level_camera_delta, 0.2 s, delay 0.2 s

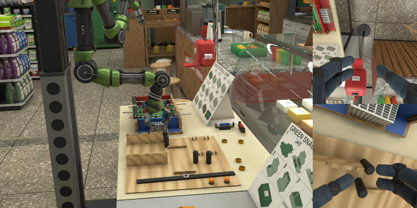R -5 667 1726, 22 96 18, 87 -27 41, 31, tips 0 -25 130, 12 24 131, -12 23 131. L -104 256 2587, 35 94 0, -2 1 100, 35, tips 0 27 145, 12 -26 147, -12 -26 146. Base. Camera 1559, -1 31 95, 100 4 0

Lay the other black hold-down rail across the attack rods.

R540510372494464503501t500500500i500500501m500500500 L500500500t500500500i500500500m500499500 B500500500
